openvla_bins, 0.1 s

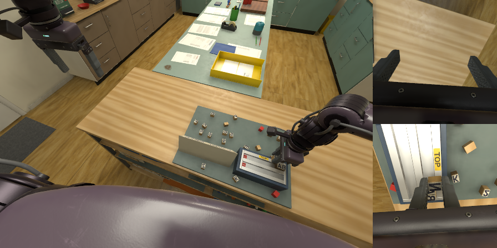R 355 133 557, 0 55 83, 35 -78 52, 21. L -320 -165 426, 0 56 83, -98 -15 11, 110. Base. Camera 660, 0 -56 -83

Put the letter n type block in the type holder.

129 132 130 128 128 128 27 128 128 128 128 128 128 255 128 128 128
